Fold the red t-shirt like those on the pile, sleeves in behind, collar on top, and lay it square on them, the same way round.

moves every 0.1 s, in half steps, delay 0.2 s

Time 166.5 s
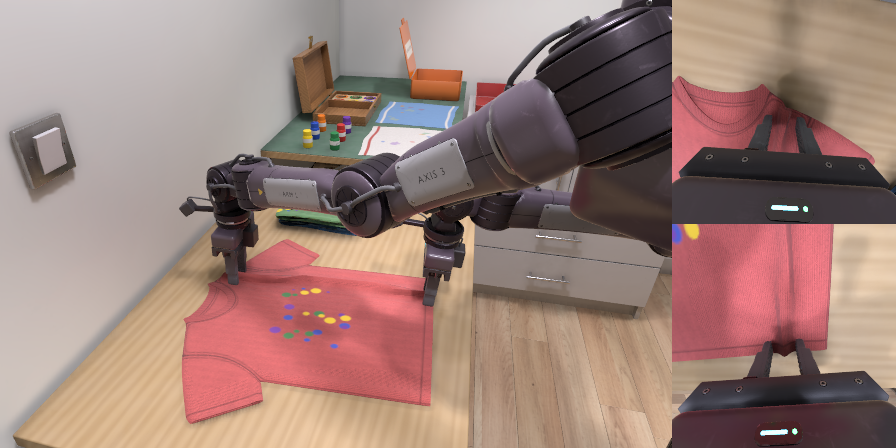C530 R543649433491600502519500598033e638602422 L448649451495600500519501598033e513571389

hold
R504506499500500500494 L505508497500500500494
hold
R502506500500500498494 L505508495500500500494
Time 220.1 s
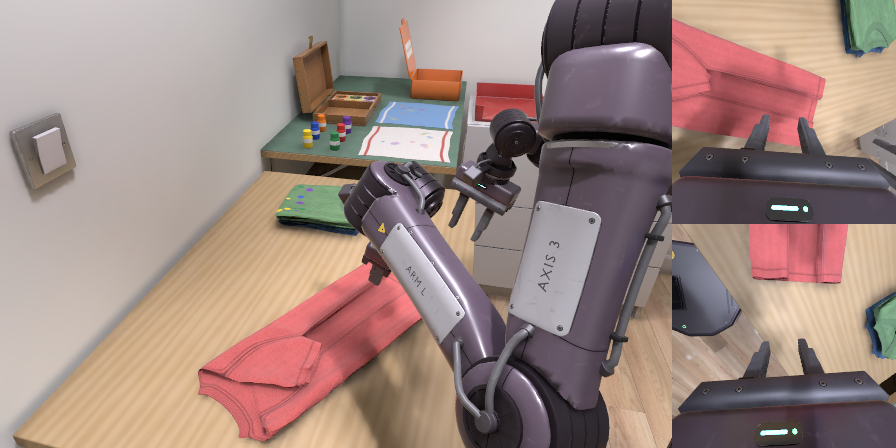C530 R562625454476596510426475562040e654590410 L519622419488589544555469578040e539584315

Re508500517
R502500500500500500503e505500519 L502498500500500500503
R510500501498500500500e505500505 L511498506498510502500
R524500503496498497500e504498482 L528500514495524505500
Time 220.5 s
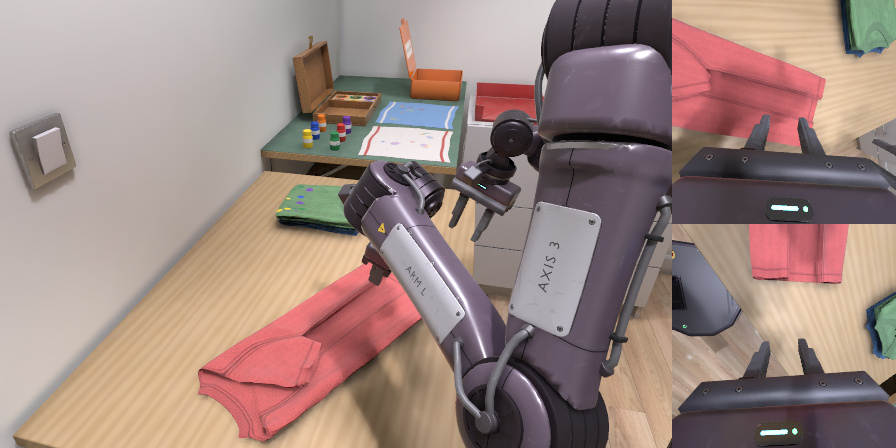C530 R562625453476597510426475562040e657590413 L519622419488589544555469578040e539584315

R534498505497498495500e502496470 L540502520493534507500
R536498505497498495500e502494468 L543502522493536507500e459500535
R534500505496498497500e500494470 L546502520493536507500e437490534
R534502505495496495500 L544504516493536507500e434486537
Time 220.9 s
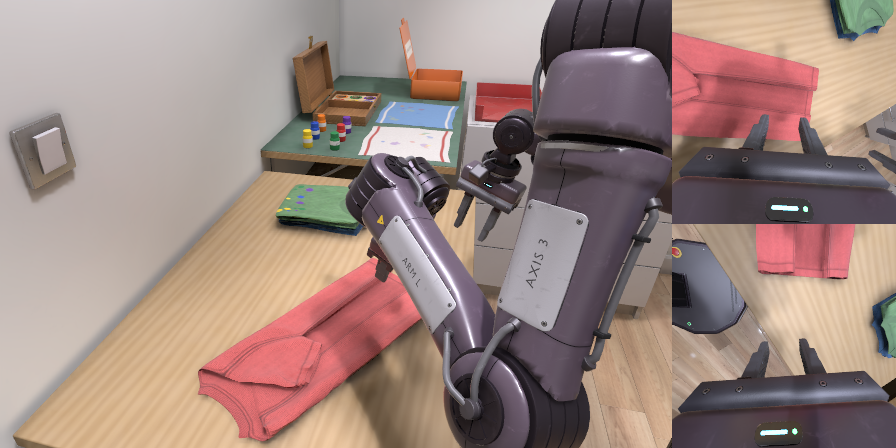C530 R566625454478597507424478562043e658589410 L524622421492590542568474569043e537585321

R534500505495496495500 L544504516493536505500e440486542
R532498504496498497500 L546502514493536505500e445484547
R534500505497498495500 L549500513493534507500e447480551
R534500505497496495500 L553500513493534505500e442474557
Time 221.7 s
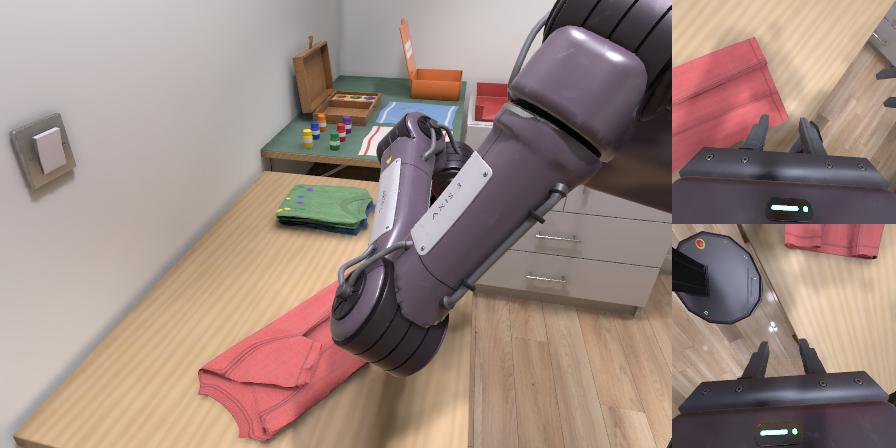C530 R580625457483598500420486559043e656586397 L545624429504594534596487525043e511577341

R530500504496498497500e497498494 L552502503493532505500e476466573
R530500504496496497500e495498493 L552500503493532505500e486468573
R528498502497496495500e491496491 L552500503493532505500e492470572
R528498502497498495500e491498493 L550502503493530505500e499472568
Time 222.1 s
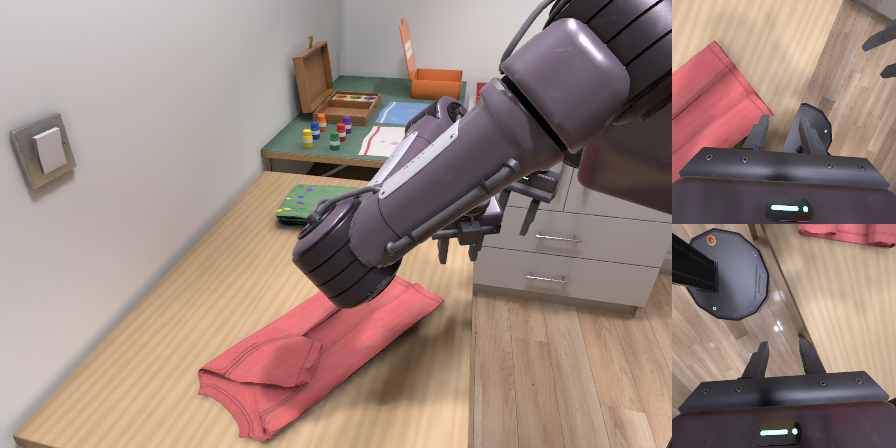C530 R587626458486599496419490558043e655585394 L555624430507596528600493501043e503569357

R528500504496498497500e493498493 L548500501495528505500e505474565
R526500504496498497500e493500495 L546500500495528505500e510474562
R524500501496498497500e494500497 L546500500495526505500e514476560
R524500501496498497500e500502502 L544500500495524503500e519478555
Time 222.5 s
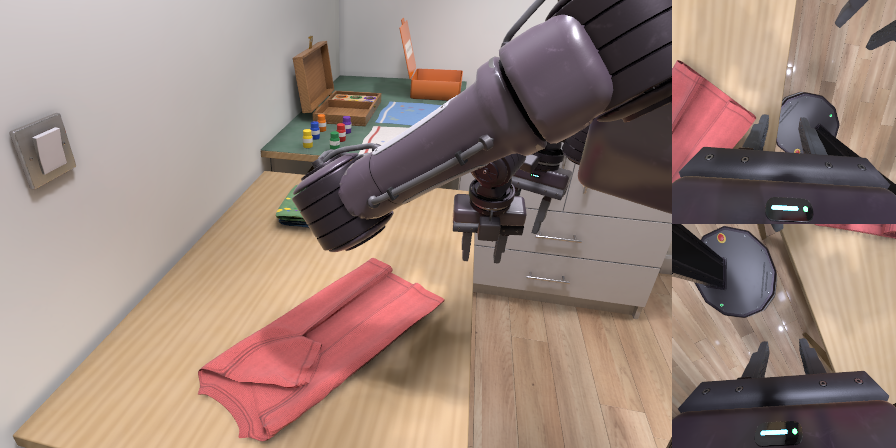C530 R593626459488599493417494556043e654584391 L566625431508597521597497478043e503563372

R524498503499498496500 L543500498495524503500e519478551
R522498503499498496500 L539500497495524503500e519474551
R520500503498498498500 L537500497495522503500e519470549
R518498500498498498500 L535500497495520503500e522468547
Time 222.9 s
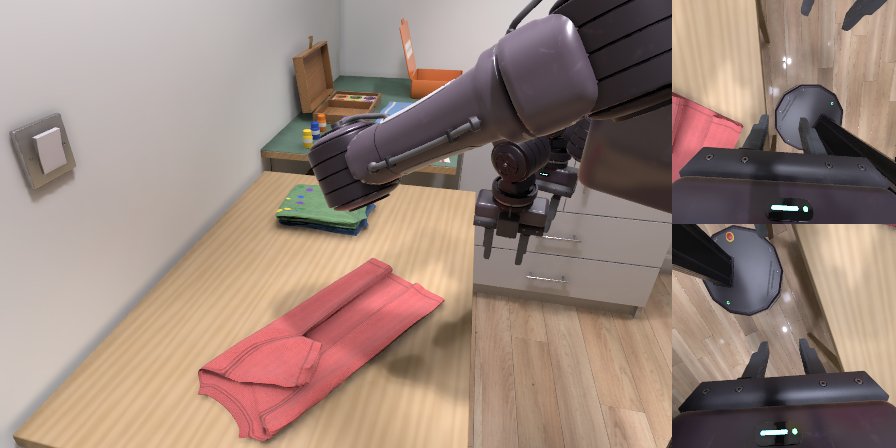C530 R598626459491599490417498555043e654584391 L576625431508598516591499459043e506558385

R512498498 L525500497497514504500e515476534
R506500499 L510500497
hold
hold
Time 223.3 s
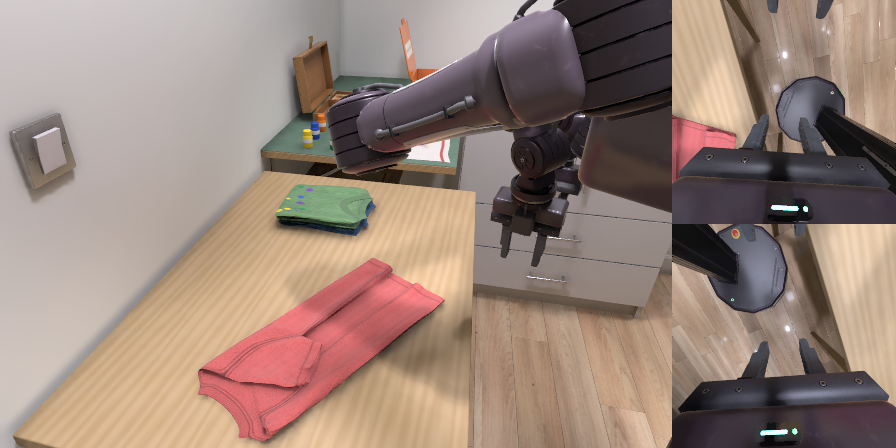C530 R602626460492599489416500554043e653584390 L583626431507599512584500446043e511552395

hold
hold
R500498498
R498498498 L501500496
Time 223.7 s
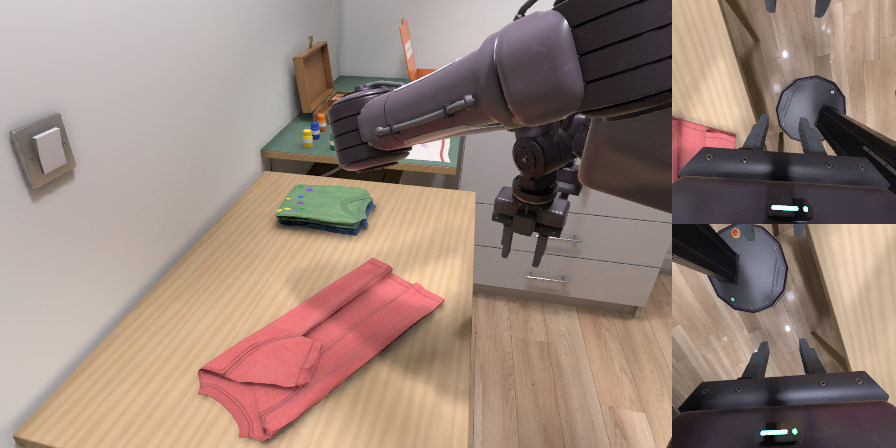C530 R602626460493599489416500554043e653584390 L583626431507599512584500446043e511552395

L499500496
hold
hold
hold
Re507504511
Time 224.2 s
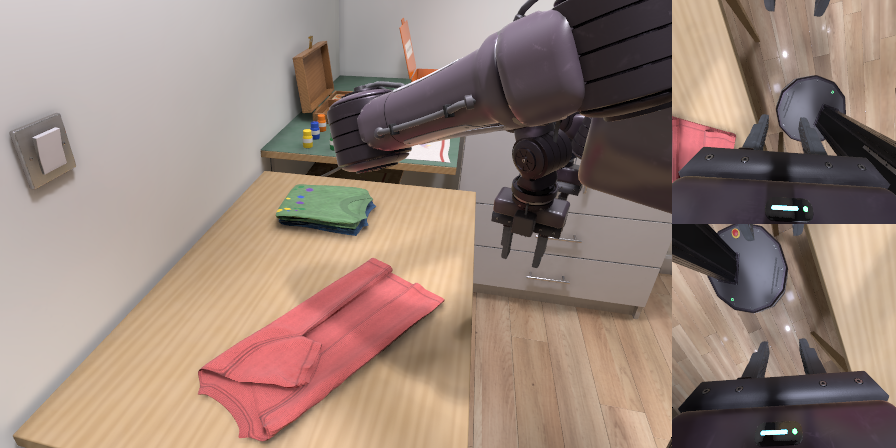C530 R602626460493599489416500554043e653584390 L583626430507599512584500446043e511552395

Re514504516
hold
hold
hold
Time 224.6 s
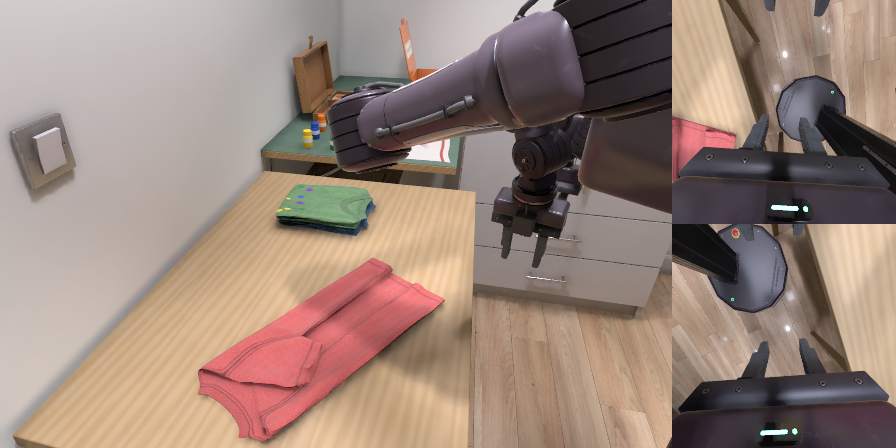C530 R602626460493599489416500554043e655584392 L583626431507599512584500446043e511552395

B500499502
B501497507
B501495514
B502492522
B503488530
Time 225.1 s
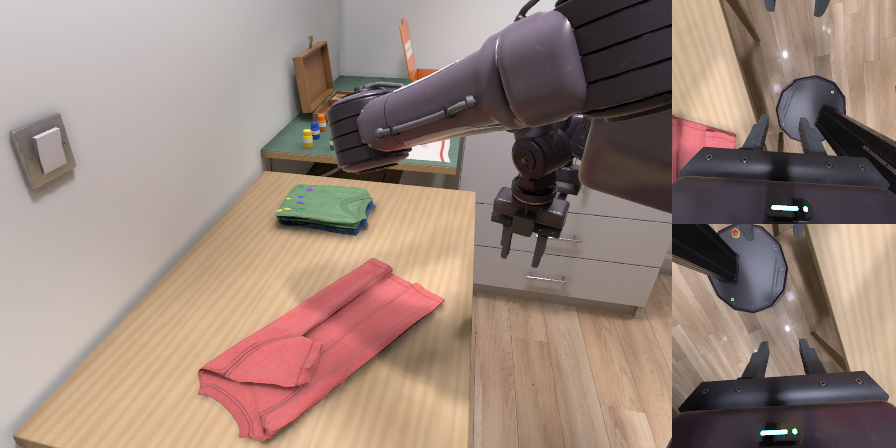C530 R601626460493599489415500553043e656584393 L582626431507599512585500447043e511552394

B503485537
B504483543
L502498498 B505482549
B506479555
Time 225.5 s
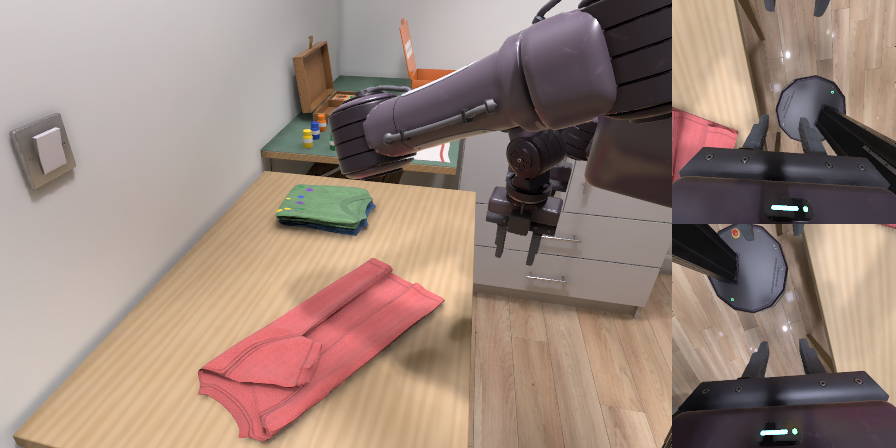C530 R596626463494599488411500546043e656584401 L580626432506599512589500454043e512552390

B506477560
R500500498498500500500 B507475565
B507474569
B508472573
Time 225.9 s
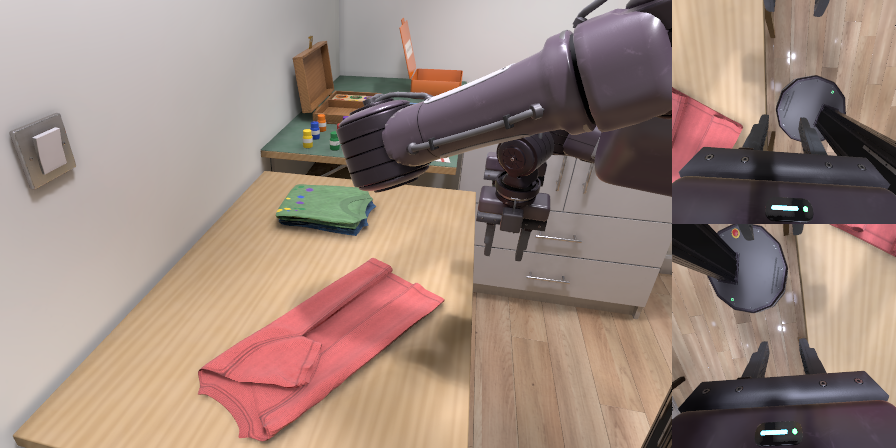C530 R585626468496599487405500530043e655584417 L575626434504599513595500470043e515552381

R502498498 B508471576
B508470578
B509470580
B509470581
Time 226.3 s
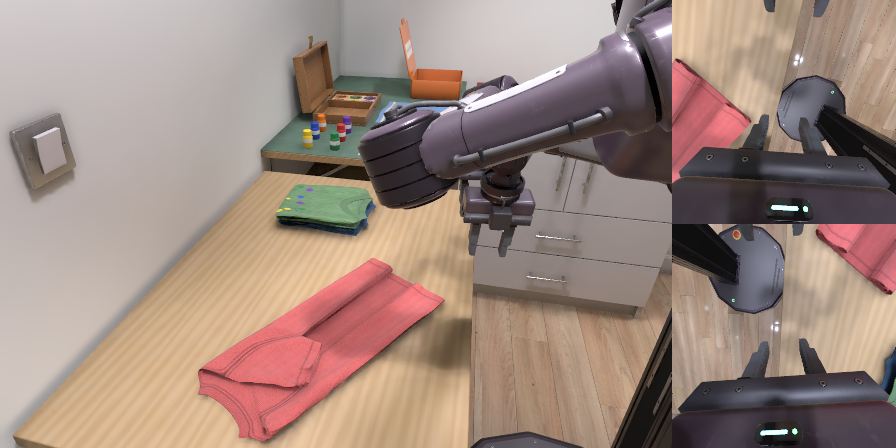C530 R570626471499599486400500508043e649584437 L568626436501599514600500492043e521552371

B509469581
B509469580
B509470579
B508471577
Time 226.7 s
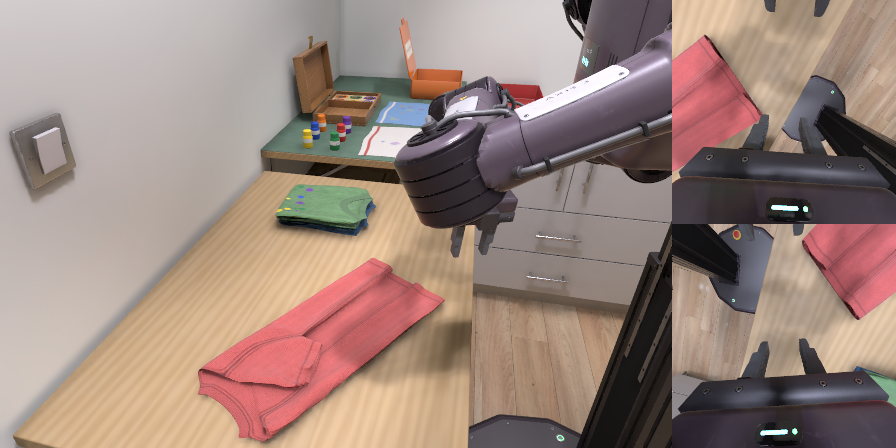C530 R553626471503599486401500483043e638584457 L559626436497599513599500517043e531552361

B508471576
B508473572
B507474568
B506476563
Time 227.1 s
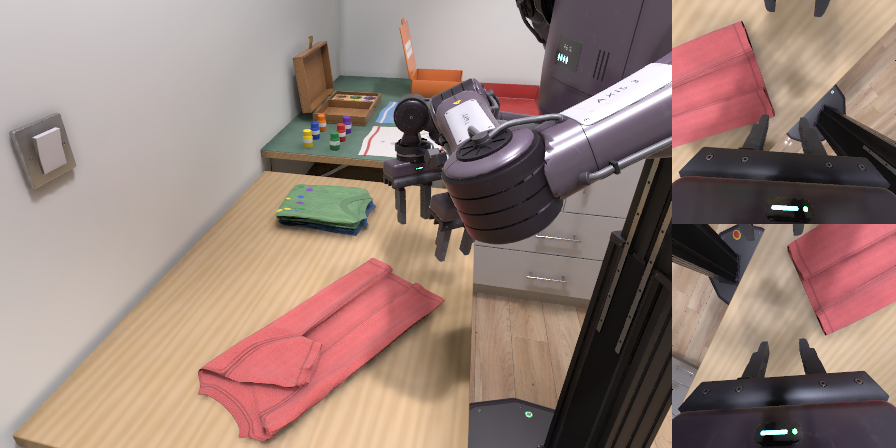C530 R539626468506599487407500462043e623584474 L553626435495599513593500538043e542552355

B506478558
B506480553
B505482547
B504484541
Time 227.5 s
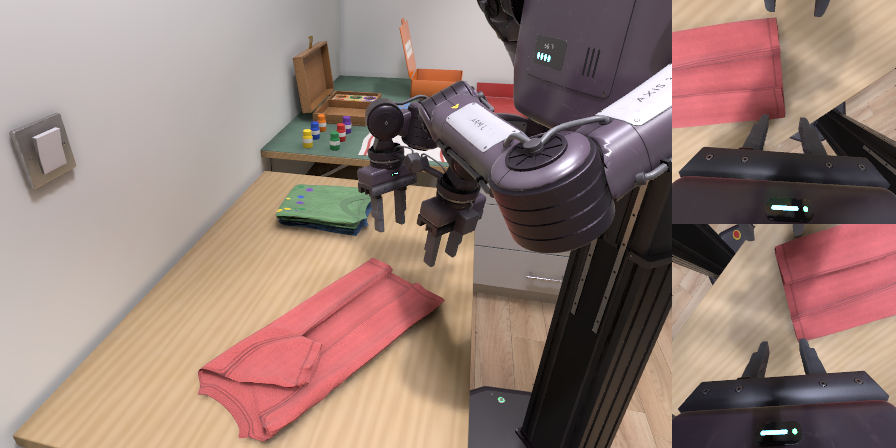C530 R525626460509599489418500442043e608584484 L546626432492599511582500558043e552552352

B503487534
B502490527
B501493519
B501496511
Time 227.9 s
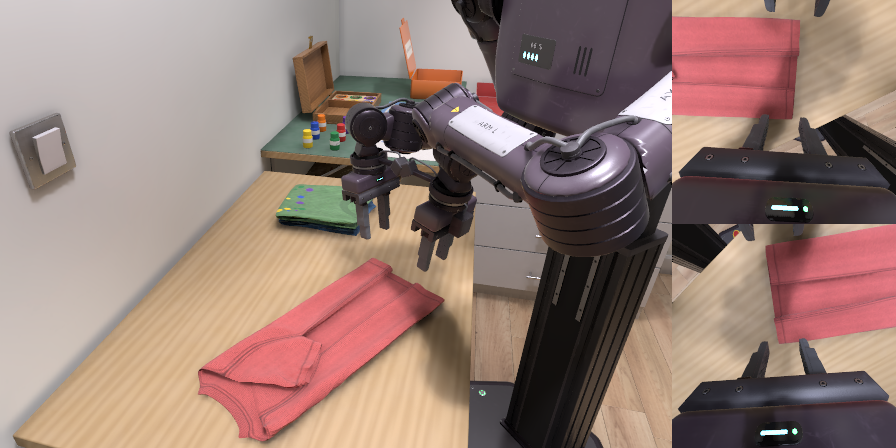C530 R518626455510599490427500432043e597584489 L542626429490599510573500568043e559552350

B501498504
hold
hold
hold
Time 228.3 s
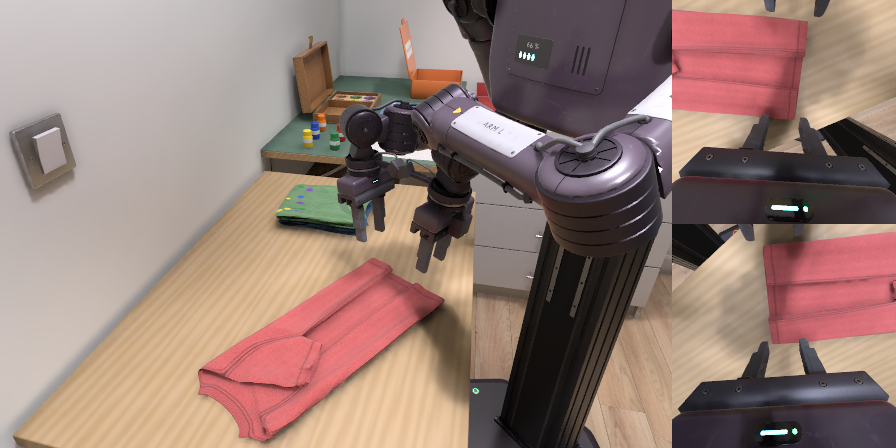C530 R516626453510599490429500429043e594584491 L541626428490599509571500571043e561552350

hold
R506514503 L504514503e496494501
R508530503502500500500 L505530507500500498500e489486505
R508538503 L505538509e487486508
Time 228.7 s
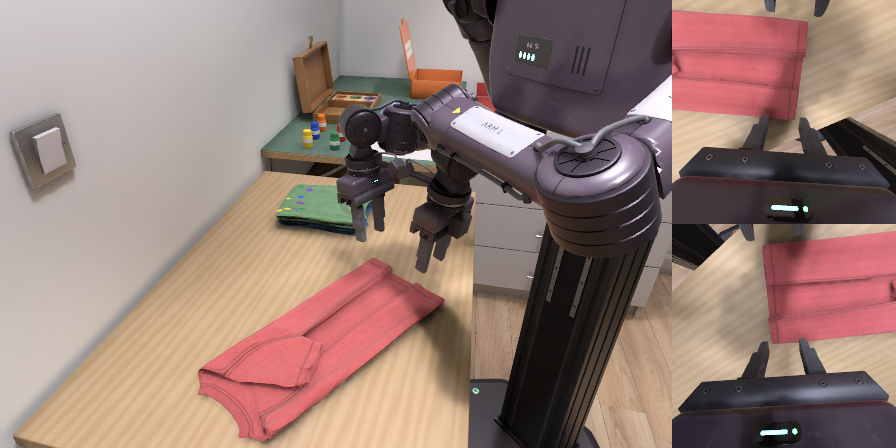C530 R516626453510599490429500429043e594584491 L541626428490599509571500571043e561552350

R507542505504500501500 L503540508500500498500e489490509
R509542505 L505542507503500496500e497502508
R507538505502498500500 L505540505
R506534503502500498500 L506536503502500498500
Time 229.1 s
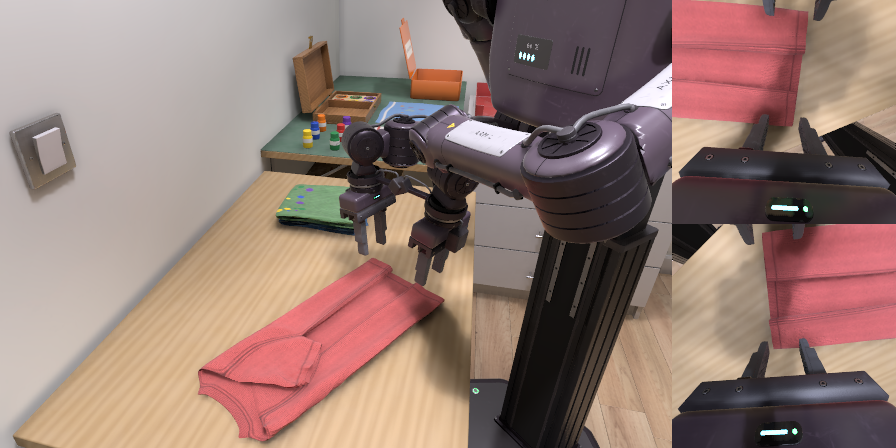C530 R518635454510599492429502429043e596584491 L542635430492599510571499571043e558549352

R506530503504500499500 L506530503503500496500
R504524503 L504524501
R504520503502500498500 L504520501502500498500e515518496
R504510501 L504512501
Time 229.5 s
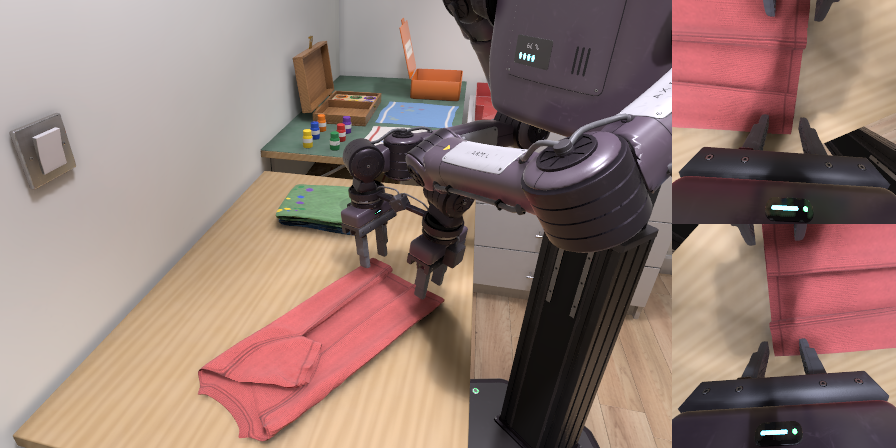C530 R518643455511599495430504429043e596583491 L542643431495599511571496571043e560552353

L504502501
hold
hold
R502500500
R502502500 L502502500
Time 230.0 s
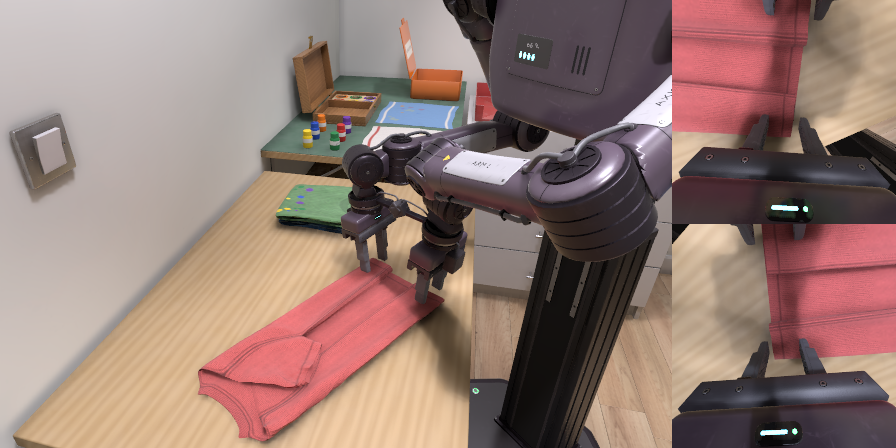C530 R519645455512599495430505429043e596583491 L543645431495599512571495571043e561555353

R502502498 L502504500
R502502498 L502506500
R502502500 L502506500
R502502500 L502506500
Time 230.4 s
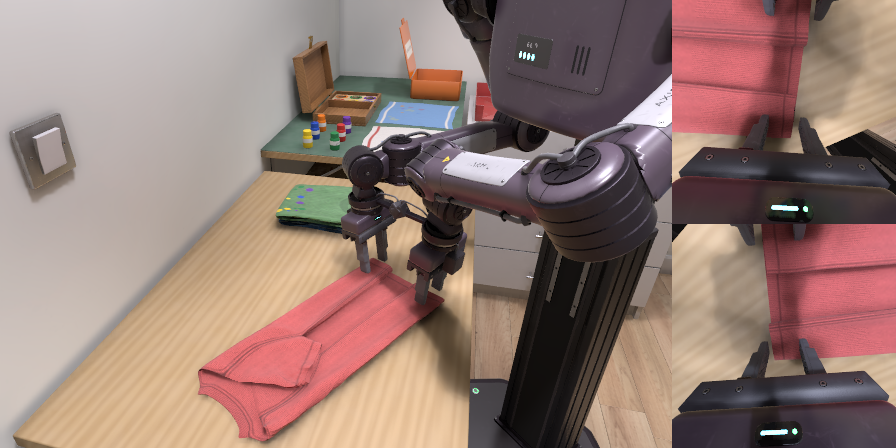C530 R519645455512599495430505429043e596583491 L543646431495599512571495571043e561555353

R502502500 L502506502
R502502498 L502506502
L502504500
R504500501 L502504500
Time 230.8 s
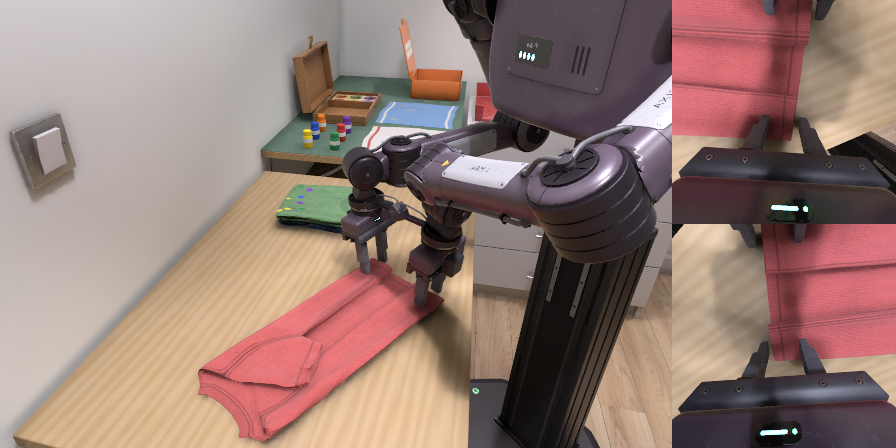C530 R519646455512599495430505429043e596584491 L543647432495599512570495571043e562556354

R504502501 L502506500
R502502500 L502506500
hold
R502502500
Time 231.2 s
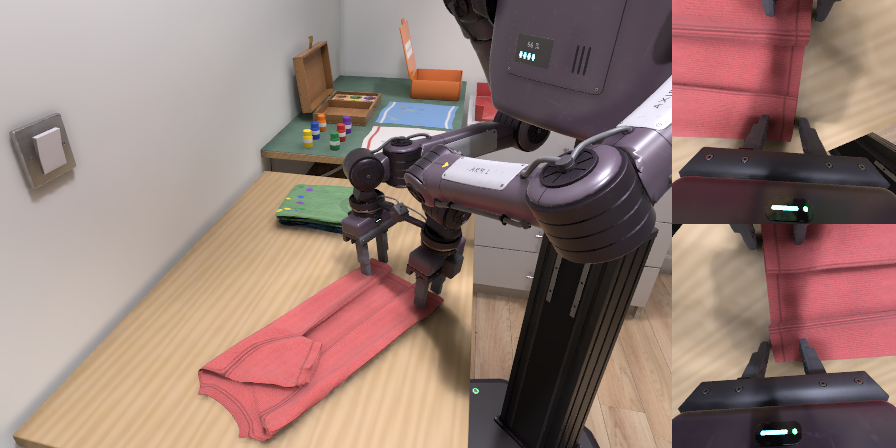C530 R519647455512599495430505429043e596583491 L542648432495599512571495571043e562556354

hold
R502502500
R502502500 L502504500
R502502500
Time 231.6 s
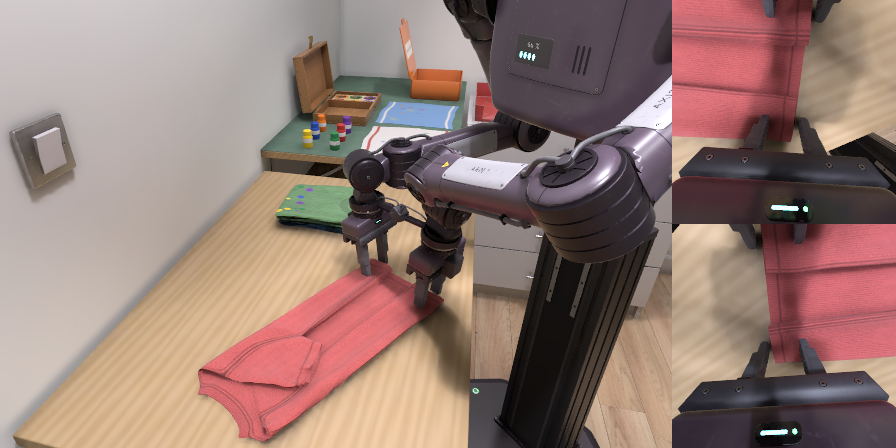C530 R519647455512599495430505429043e596583490 L542648432495599512571495571043e562556354

R502502500
R502502500
R502504498500500500492 L502504500502500500492
hold
hold
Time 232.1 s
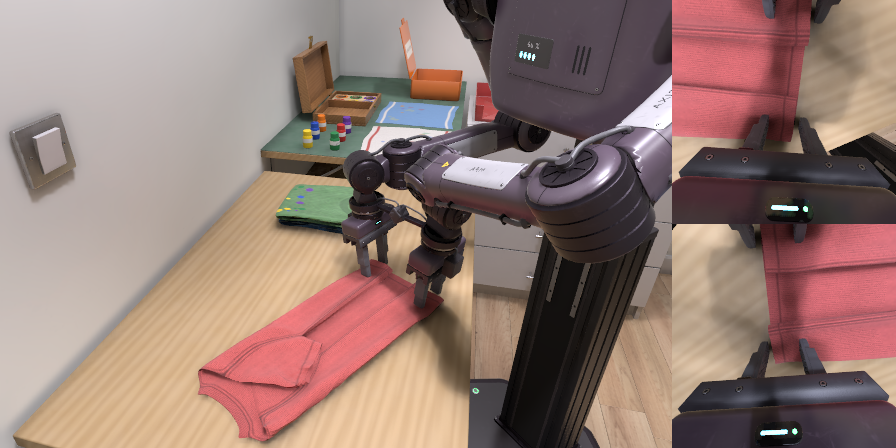C530 R519648455512599495430505429043e596583490 L542648432495599512571495571043e562556354

hold
hold
hold
R504504503500500500493 L504504501500500498493
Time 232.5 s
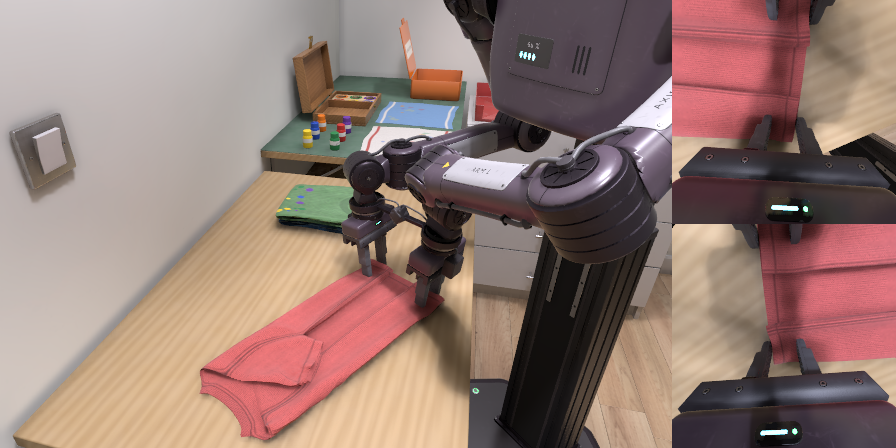C530 R519648455512599495430505429035e596583490 L542648431494599512571496571035e562556354

hold
R504504503
R504506503
L504506501
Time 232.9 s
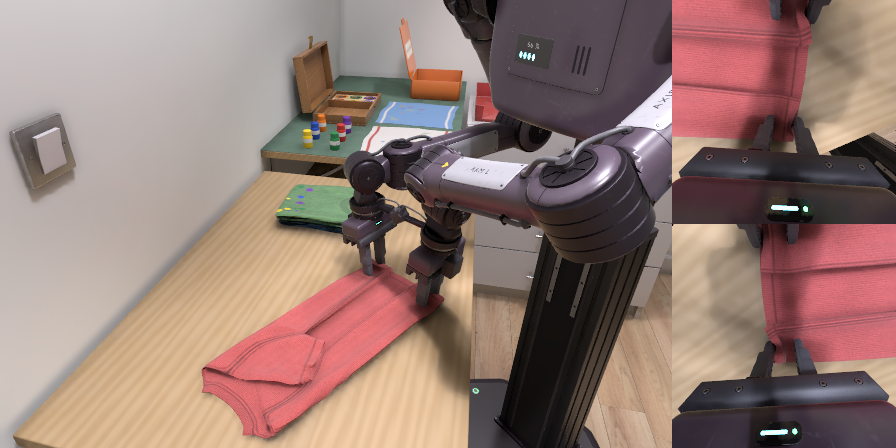C530 R519648455511599495430504429028e596583490 L542648431495599512571495571028e562556354

hold
R504506503500500498493 L504504501502498500492
hold
R504506503502500498500 L504506501500500498500
hold
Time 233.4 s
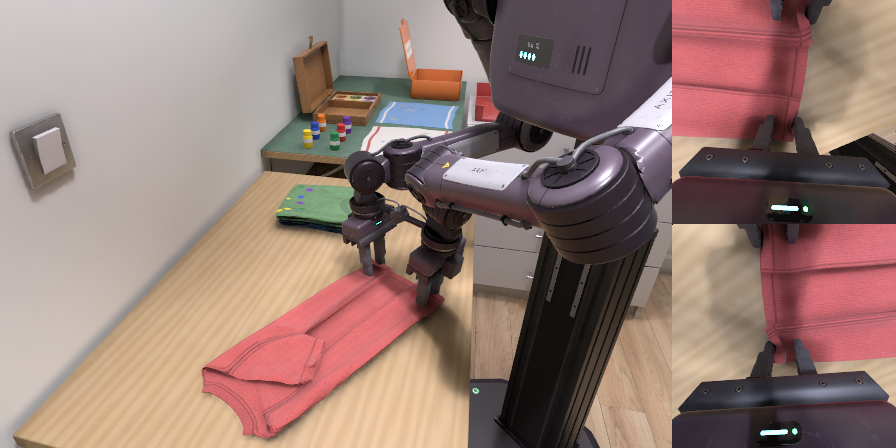C530 R519648455511599494430504429028e597583489 L542648431494599512570496571028e562556354

R504506503502500498497
R506504503500500498490
R506506503500500498496 L504504501502500500494
hold
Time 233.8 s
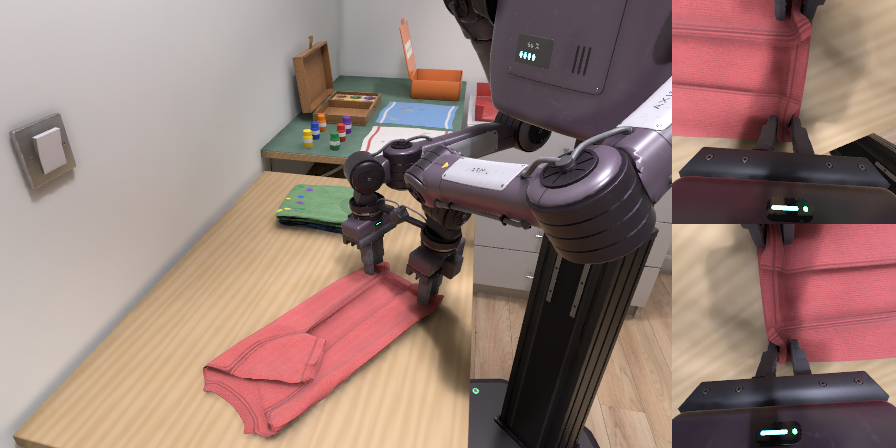C530 R519648454511599495430504429019e596583490 L542648431495599512570496571021e562556354

R504504503502500498494 L504504501500500498492
R504504503500500498493 L504506501500500498492
R502506500500500498493
R502506500500500500493
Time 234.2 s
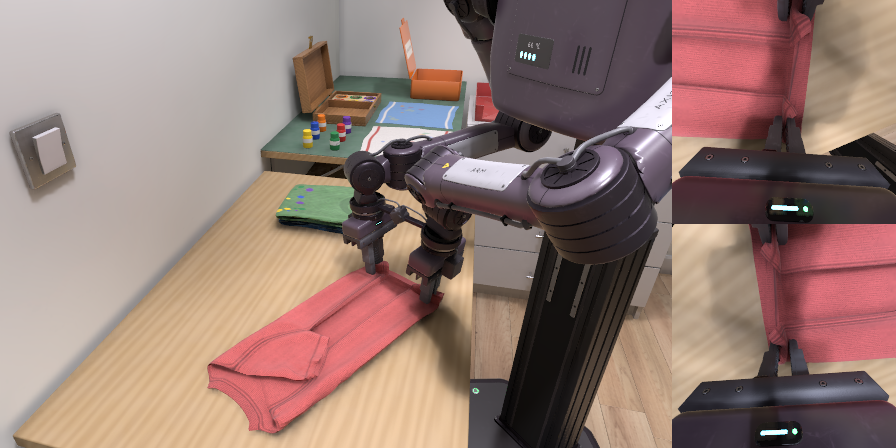C530 R519648455512599495430505429015e596583490 L542648431495599512571495571005e562556354

R504504503
hold
R504504503502500498500
L504504501
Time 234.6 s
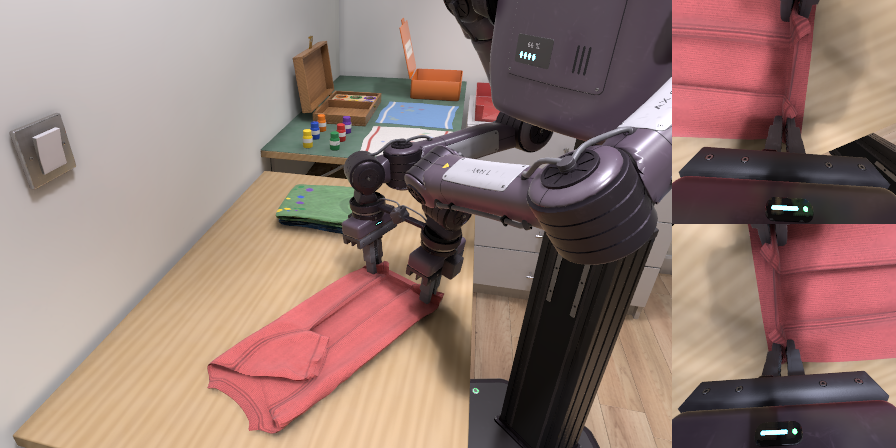C530 R519648455511599494430504429007e597583489 L542648431495599512571495571005e562556354

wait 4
R504506503
L504506503
hold
hold
L502504500
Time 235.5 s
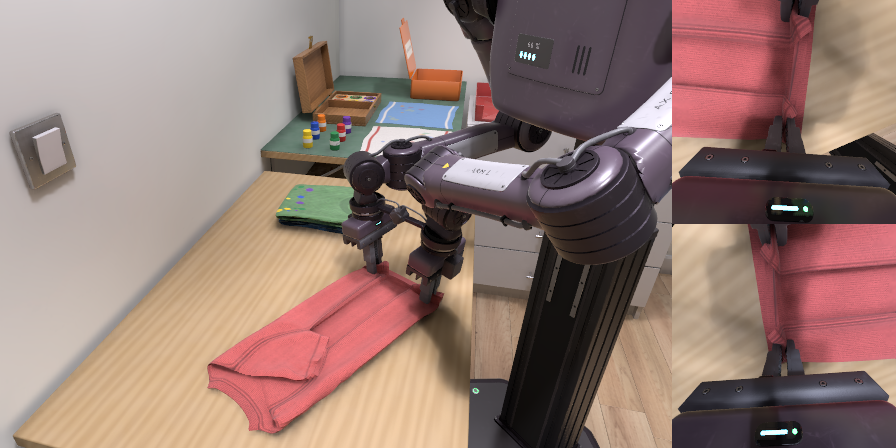C530 R519648455512599495430505429007e596583490 L542648431495599512571495571005e562556354

R504504503
hold
L504506501
R504506503
hold
hold
L502504500
hold
hold
L504506501
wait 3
R504504503
L502504500
R504506503
hold
hold
L504506501
hold
hold
